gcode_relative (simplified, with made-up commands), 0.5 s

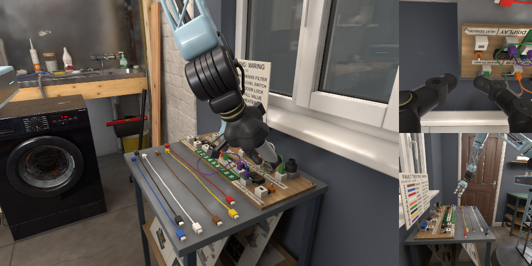R 730 -283 152, 55 6 -84, -4 100 4, 23, tips 0 -24 176, 30 125 157, 0 22 178, -30 125 157. Base. Camera 354 -707 447, 40 84 -36, 90 -44 -2

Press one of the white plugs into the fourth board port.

G91 G1 X-20.8 Y45.7 Z20.0 A-4.0 B4.5 C14.4 S19.9
M100 (thumb) 0.0 1.0 -0.5
M100 (index) 0.0 1.6 -0.3
M100 (middle) 0.0 -1.5 -0.1
M100 (ring) 0.0 -0.1 1.1
